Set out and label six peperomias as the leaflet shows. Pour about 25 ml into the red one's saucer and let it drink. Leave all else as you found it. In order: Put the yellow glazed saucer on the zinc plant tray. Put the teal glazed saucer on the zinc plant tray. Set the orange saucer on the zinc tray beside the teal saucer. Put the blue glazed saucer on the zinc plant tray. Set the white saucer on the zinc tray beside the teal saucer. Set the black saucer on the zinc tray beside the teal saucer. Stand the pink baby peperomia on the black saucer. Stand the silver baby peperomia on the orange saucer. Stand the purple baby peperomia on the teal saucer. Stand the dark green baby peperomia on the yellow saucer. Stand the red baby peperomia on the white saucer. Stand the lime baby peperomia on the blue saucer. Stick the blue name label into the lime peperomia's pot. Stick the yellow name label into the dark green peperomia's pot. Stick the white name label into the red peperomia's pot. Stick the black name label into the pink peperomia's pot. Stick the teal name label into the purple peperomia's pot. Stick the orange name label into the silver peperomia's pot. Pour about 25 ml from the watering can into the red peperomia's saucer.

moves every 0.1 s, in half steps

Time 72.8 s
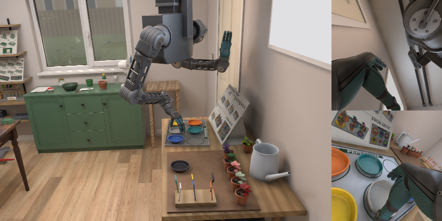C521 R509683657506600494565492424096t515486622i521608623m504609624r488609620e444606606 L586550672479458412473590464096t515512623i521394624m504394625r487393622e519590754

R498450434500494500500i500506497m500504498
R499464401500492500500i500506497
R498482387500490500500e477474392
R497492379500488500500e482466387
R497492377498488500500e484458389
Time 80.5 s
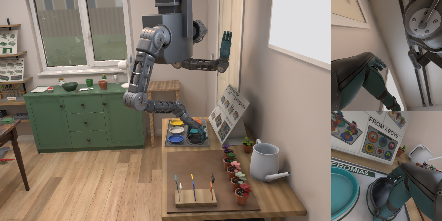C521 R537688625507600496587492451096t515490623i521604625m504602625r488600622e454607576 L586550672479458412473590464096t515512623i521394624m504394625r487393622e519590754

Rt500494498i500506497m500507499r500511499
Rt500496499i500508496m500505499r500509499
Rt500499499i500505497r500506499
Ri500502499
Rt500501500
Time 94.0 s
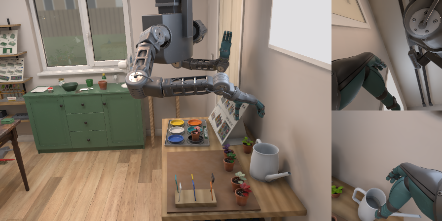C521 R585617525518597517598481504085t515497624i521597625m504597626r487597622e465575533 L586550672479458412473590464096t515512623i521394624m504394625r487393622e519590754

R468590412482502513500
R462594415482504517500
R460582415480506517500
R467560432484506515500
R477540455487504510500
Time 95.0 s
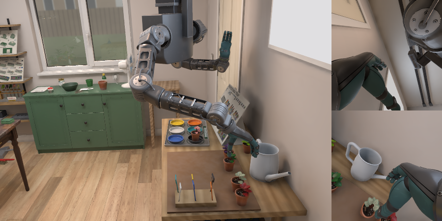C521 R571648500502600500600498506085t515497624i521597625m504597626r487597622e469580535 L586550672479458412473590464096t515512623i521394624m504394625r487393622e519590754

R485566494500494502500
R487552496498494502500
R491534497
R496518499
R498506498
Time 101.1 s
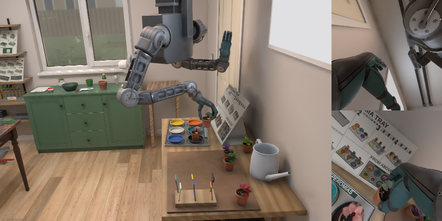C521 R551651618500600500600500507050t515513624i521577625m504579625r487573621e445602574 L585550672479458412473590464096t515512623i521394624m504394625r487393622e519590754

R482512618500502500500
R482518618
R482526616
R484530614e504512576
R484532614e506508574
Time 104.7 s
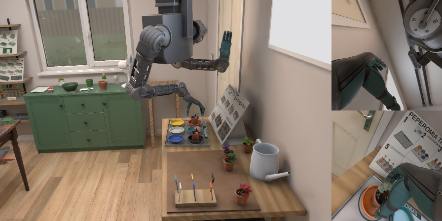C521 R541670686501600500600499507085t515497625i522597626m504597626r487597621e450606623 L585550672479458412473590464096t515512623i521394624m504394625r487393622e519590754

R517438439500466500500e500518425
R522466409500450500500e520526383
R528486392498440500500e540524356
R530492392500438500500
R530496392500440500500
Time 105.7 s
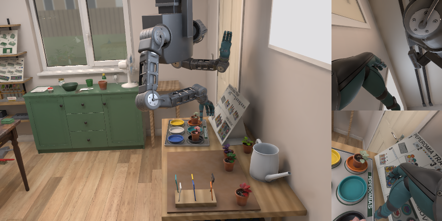C521 R553660637501600499552500585086t515496625i521597626m504597626r487598621e473602559 L586550672479458412473590464096t515512623i521394624m504394625r487393622e518590754

R529500390500440502500
R529502390500440502500
R526502393500438502500
R526500395500438502500
R528498394500438500500
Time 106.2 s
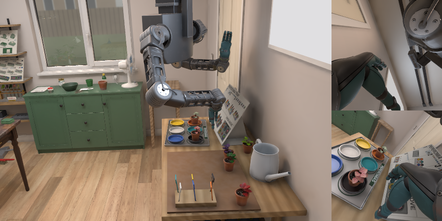C521 R560660609500600499501501600086t515496625i521597626m504597626r487598621e487590543 L585550672479458412473590464096t515512623i521394624m504394625r487393622e519590754

R528498394500440500500
R526500395500440500500
R526502395500440500500
R526502395500438500500
R526500395498438500500
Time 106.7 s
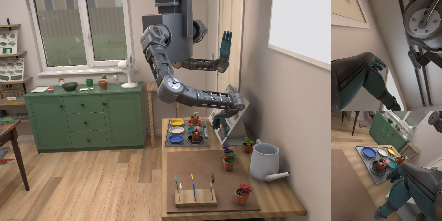C521 R566660582500600501450500587086t515496625i521597626m504597626r487598621e501584541 L585550672479458412473590464096t515512623i521394624m504394625r487393622e519590754

R526500399498442500500
R524502407498448500500
R517502428498458500500
R513500451498470500500
R506502475498484500500
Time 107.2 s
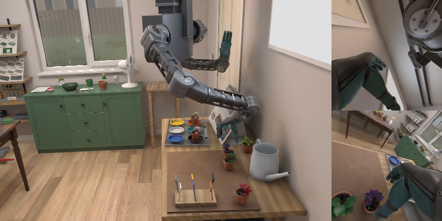C521 R571660561500600500420500560086t515496625i521597626m504597626r487598621e513579543 L586550672479458412473589464096t515512623i521394624m504394625r487393622e519590754

hold
hold
hold
hold
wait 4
R499520492
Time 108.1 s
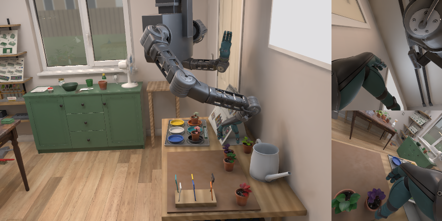C521 R572660560500600500418500558086t515496625i521597626m504597626r487598621e514579543 L586550672479458412473590464096t515512623i521394624m504394625r487393622e519590754

R500540486
R500562488
R501570496
R500566500
R500550502
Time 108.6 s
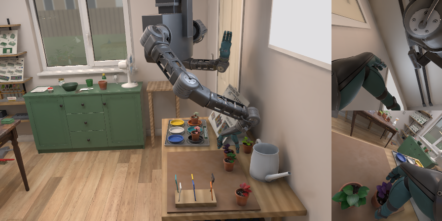C521 R572674558500600500418500558086t515496625i521597626m504597626r487598621e518583550 L585550672479458412473590464096t515512623i521394624m504394625r487393622e519590754

R502526500
R500510500
hold
Rt500505500i500495500m500494500r500494500
Rt500511500i500488500m500488500r500488500
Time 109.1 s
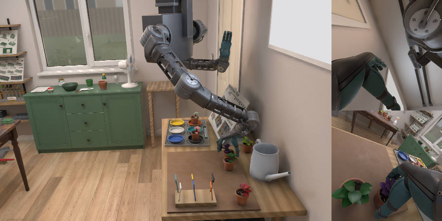C521 R572678558500600500418500558084t515497625i521596626m504596626r487597621e520584552 L586550672479458412473590464096t515512623i521394624m504394625r487393622e519590754

Rr500488500
Rt500509500i500489500m500488500r500488500
Rt500509500i500489500m500488500r500488500
Rt500509500i500488500m500489500r500489500
Rt500509500i500495500m500498500r500495500
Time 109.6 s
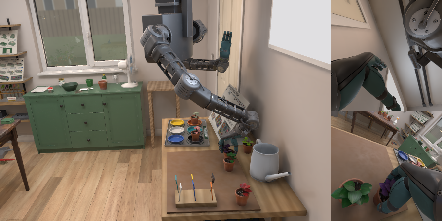C521 R572678558500600500418500558052t515511625i521578626m504578626r487577622e519584552 L585550672479458412473590464096t515512623i521394624m504394625r487393622e519590754

Rt500498500m500499500r500495500
Rt500504499i499499499m500498499r500499500
Rt500508499i499495499m500495499
Rt500513499i499494499m500495499r500499500
hold
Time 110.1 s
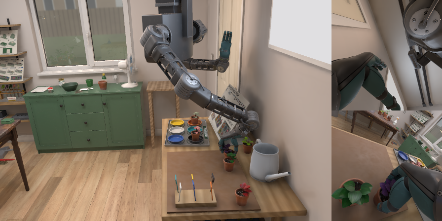C521 R572678558500600500418500558050t515512625i521575625m504578626r487575622e519584552 L585550672479458412473590464096t515512623i521394624m504394625r487393622e519590754

Rt500514498i500492499m501492498
hold
Rr501498500
Rm500493499
hold
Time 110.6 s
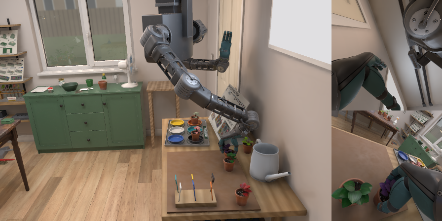C521 R572678558500600500418500558049t515512624i521574625m504577625r488574622e520584552 L585550672479458412473590464096t515512623i521394624m504394625r487393622e519590754

hold
R502498500
hold
hold
hold
R500480500
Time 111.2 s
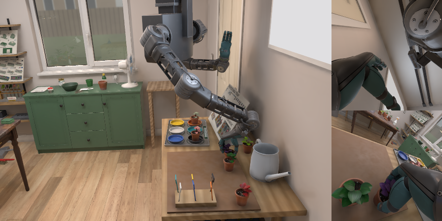C521 R572678558500600500418500558049t515512624i521574625m504577626r488573622e520584552 L585550672479458412473590464096t515512623i521394624m504394625r487393622e519590754

R499460504500506500500
R493452521500524498500
R484458541500542500500e443496458
R478468556502554500500
R479474560502560500500
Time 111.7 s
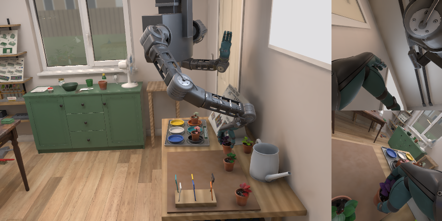C521 R570668565500600499435501576049t515512624i521574625m504577626r488573622e509583544 L586550672479458412473590464096t515512623i521394624m504394625r487393622e519590754

R477478562502562500500t499514499r499498499
R477480562502562502500
R479482560502562502500
R479482562500562500500
R477480562500562500500
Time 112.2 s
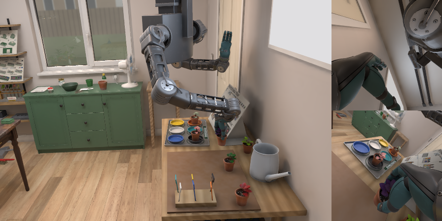C521 R564663581500600499484501599049t515511624i521574625m504577626r487573621e490586540 L586550672479458412473590464096t515512623i521394624m504394625r487393622e519590754

R477480562502562500500
R479480562502562500500e436494492
R477482562502562500500
R477482562502562500500
R477482562500562500500
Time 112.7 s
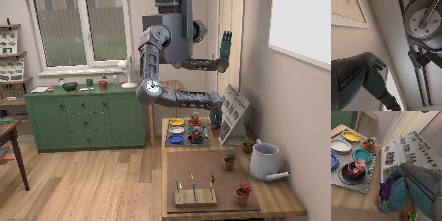C521 R559658597500600499538500593049t515511624i521574625m504577626r487573621e474585539 L585550672479458412473590464096t515512623i521394624m504394625r487393622e519590754

R478480564500562500500
R478480564502562500500
R478482564502562500500
R479482562500562500500
R479482562500562500500e442552582
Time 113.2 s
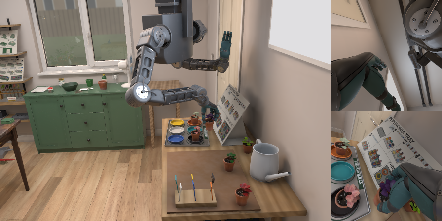C521 R553653613500600500580500560049t515511624i521574625m504577626r487573621e461592548 L586550672479458412473590464096t515512623i521394624m504394625r487393622e519590754

R479482562500562500500
R479484562500562500500
R479488560500562498500
R477496560498562500500
R477508562498562500500
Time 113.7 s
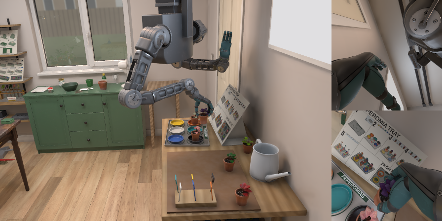C521 R548650629500600501600500510049t515511624i521574625m504577626r487573621e447604576 L585550672479458412473590464096t515512623i521394624m504394625r487393622e519590754

R480526564498562500500
R477540562498562500500t499515498i500494499r501500500
R477548562500562500500e485498620
R479550562500560500500e497494610
R481548560498558500500e506492602
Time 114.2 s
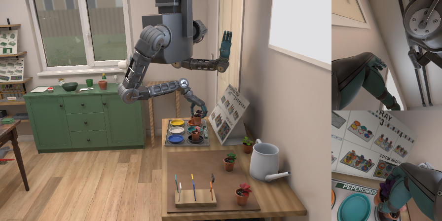C521 R542659645500600500590500456049t514511624i521574625m504577626r488573621e441605608 L585550672479458412473589464096t515512623i521394624m504394625r487393622e519590754

R480544556498554500500
R485532543500542498500
R490522528500530498500
R496512513
R499504504
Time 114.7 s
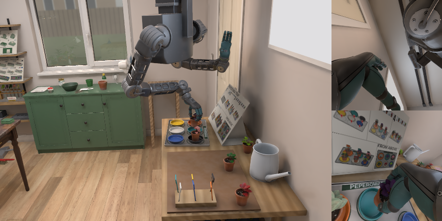C521 R539667655501600500571499430049t514511624i521574625m504577626r488573621e444603624 L586550672479458412473590464096t515512623i521394624m504394625r487393622e519590754

hold
R500498500500500502500
Rt501514499m501493498r499499500
hold
R500502500
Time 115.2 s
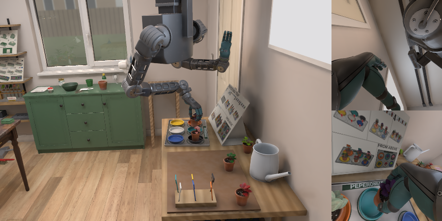C521 R539667655500600500571500430049t515511624i521574625m504577626r487573622e444603625 L586550672479458412473590464096t515512623i521394624m504394625r487393622e519590754

R502514502
R505528505
R505538505
R503542504
R500536500
